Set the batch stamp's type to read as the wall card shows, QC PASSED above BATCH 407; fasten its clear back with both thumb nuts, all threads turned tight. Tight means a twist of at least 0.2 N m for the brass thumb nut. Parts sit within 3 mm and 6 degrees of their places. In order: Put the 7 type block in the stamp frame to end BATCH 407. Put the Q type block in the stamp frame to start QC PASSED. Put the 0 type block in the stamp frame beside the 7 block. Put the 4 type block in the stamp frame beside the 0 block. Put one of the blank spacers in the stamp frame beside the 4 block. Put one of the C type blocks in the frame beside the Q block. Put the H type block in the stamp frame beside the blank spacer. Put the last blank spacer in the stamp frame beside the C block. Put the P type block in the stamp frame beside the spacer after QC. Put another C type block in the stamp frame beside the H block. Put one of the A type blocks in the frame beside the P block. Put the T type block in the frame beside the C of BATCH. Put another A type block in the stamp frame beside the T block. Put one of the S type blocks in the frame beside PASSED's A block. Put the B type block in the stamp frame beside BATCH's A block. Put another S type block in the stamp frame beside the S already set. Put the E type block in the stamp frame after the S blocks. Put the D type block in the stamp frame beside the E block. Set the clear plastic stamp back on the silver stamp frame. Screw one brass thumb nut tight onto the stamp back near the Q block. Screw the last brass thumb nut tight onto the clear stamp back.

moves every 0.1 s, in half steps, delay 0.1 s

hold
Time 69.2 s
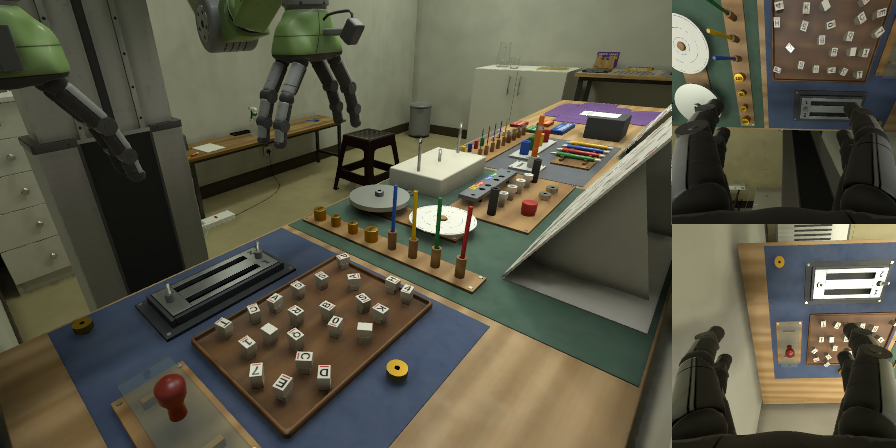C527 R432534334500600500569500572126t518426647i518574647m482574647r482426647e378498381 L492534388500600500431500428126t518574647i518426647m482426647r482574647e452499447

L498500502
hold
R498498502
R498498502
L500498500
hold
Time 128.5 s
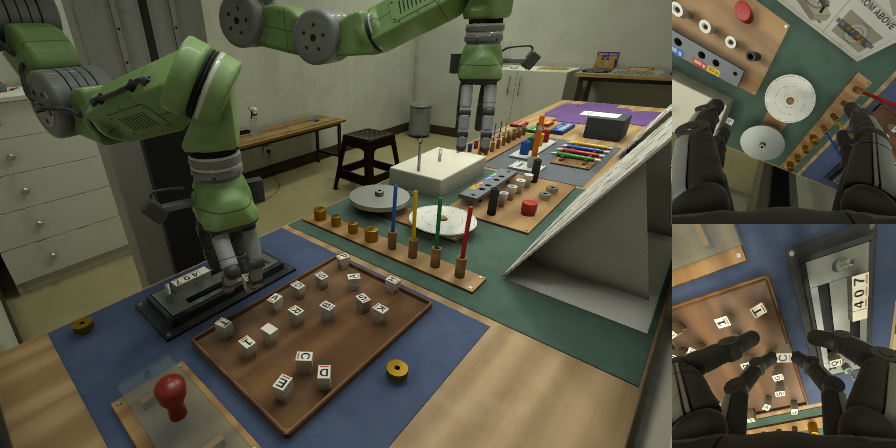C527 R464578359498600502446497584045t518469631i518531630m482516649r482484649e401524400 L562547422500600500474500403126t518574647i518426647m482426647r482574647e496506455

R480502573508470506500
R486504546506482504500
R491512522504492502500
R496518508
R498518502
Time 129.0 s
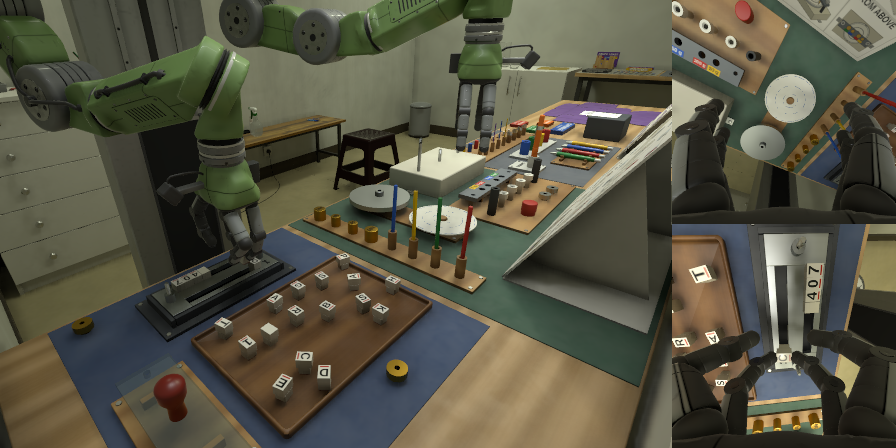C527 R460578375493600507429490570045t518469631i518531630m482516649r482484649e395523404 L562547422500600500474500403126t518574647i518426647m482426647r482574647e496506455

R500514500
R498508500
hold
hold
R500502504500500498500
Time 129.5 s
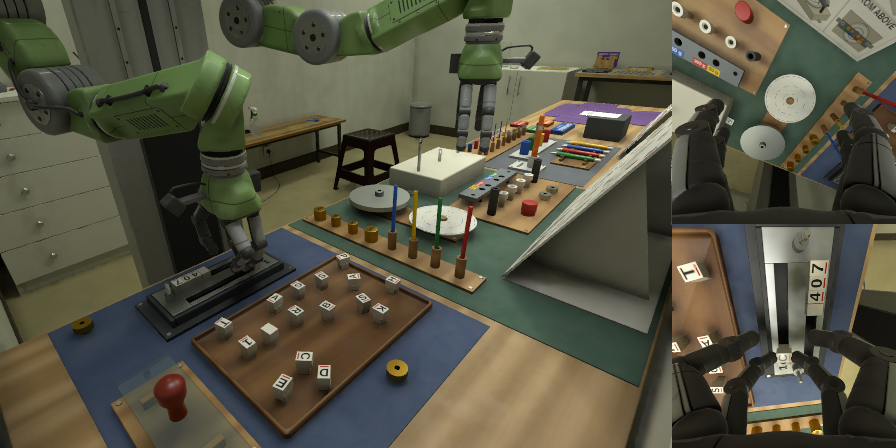C527 R460582375493599507429490570045t518469631i518531630m482516649r482484649e395524404 L562547422500600500474500403126t518574647i518426647m482426647r482574647e496506455

R500504506
R500504504500498498500
R500504502
R500504500
R500502500
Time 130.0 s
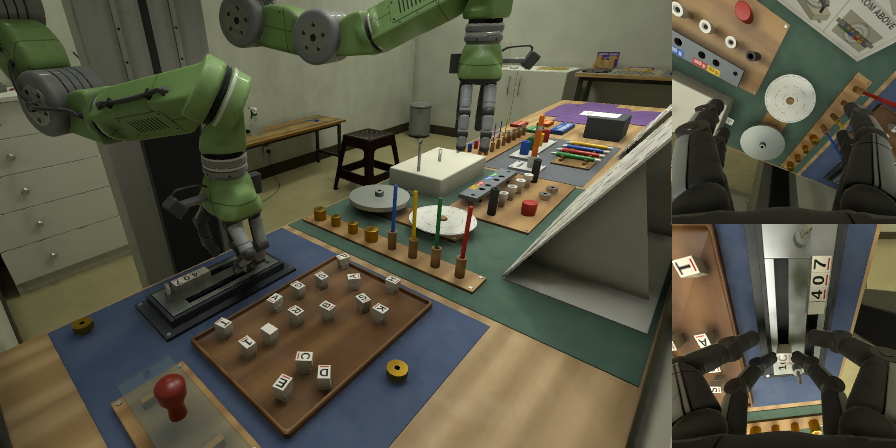C527 R460583376494600507428491569045t518469631i518531630m482516649r482484649e395525405 L562547422500600500474500403126t518574647i518426647m482426647r482574647e496506455

R500502500498500498500
R500502502496500496500
R496506502494500494500
R494508504492500492500
R494508504490500492500
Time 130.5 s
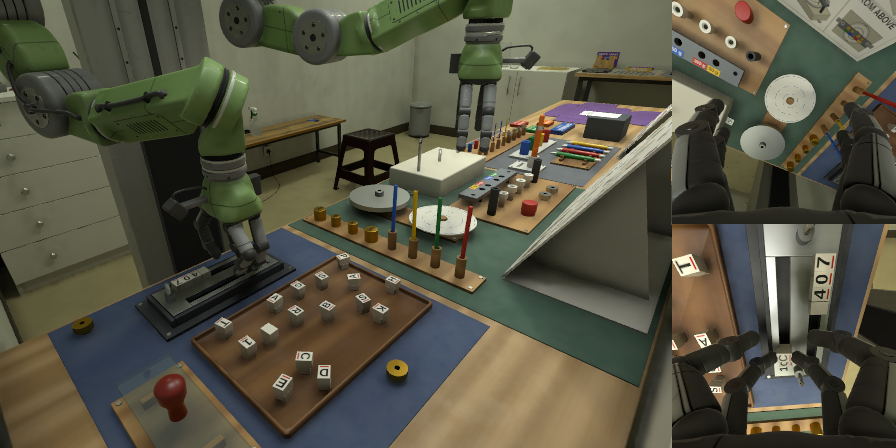C527 R460584376497600504428495569045t518469631i518531630m482516649r482484649e393526405 L562547422500600500474500403126t518574647i518426647m482426647r482574647e496506455

R496504504492500492500
hold
hold
hold
Rm500504500r500496500
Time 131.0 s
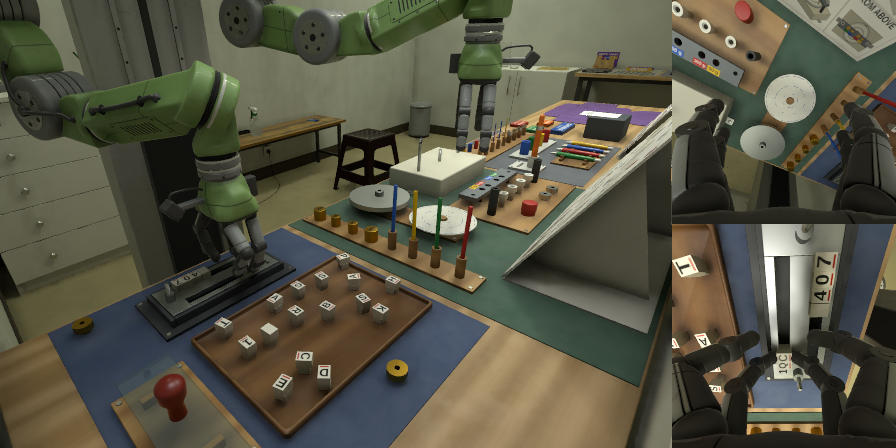C527 R460585376501600500428501569045t518469631i518531630m482516649r482484649e389527407 L562547422500600500474500403126t518574647i518426647m482426647r482574647e496506455

Rm500505500r500495500
hold
Rm500503499r500497499
Rm500502499
Rr500499499
Rm500500499r500500499
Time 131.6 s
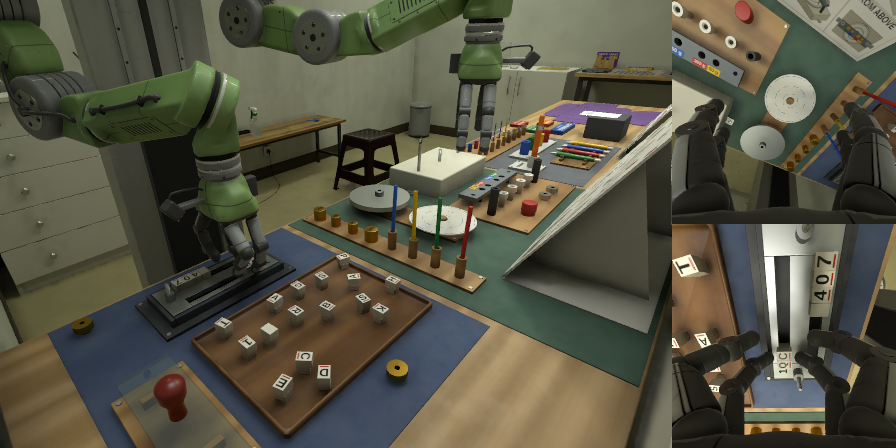C527 R460585376501600500428501569045t518469631i518531630m482521648r482479648e389527407 L562547422500600500474500403126t518574647i518426647m482426647r482574647e496506455

Rm500500499r500500499
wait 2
R498488502
R498476502
R502466500
R510464496
R534470493
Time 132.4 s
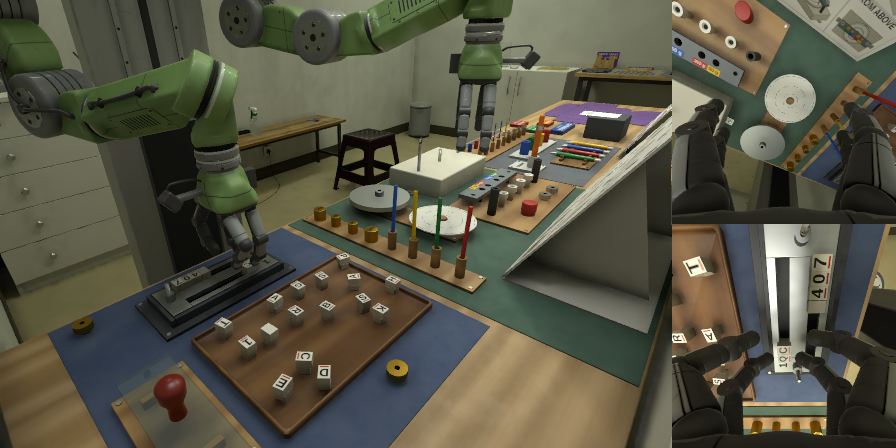C527 R460581376501600500428501569045t518469631i518531630m482521647r482479647e389526407 L562547422500600500474500403126t518574647i518426647m482426647r482574647e496506455

R560482488
R591492481500498500500
R607498478
R619498476500498500500
R619498476
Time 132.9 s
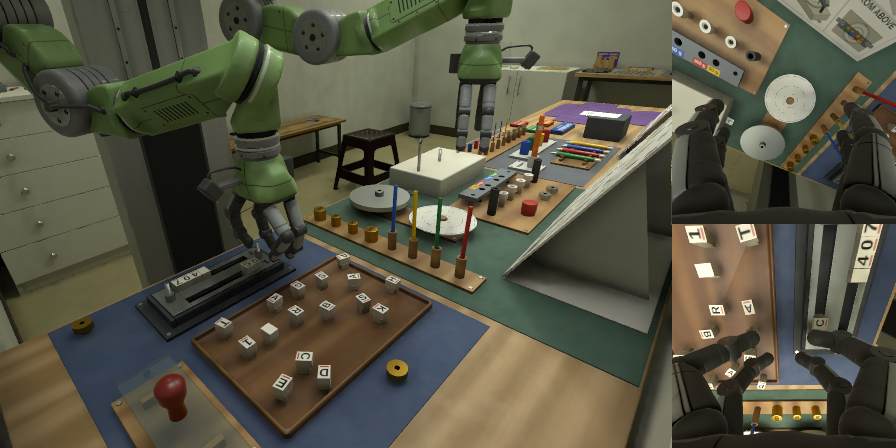C527 R478577372500600500427500569045t518469631i518531630m482521647r482479647e407524400 L562547422500600500474500403126t518574647i518426647m482426647r482574647e496506455

R619498476498498498500
R617502478498498498500
R609506480
R593510481500498498500
R563514486
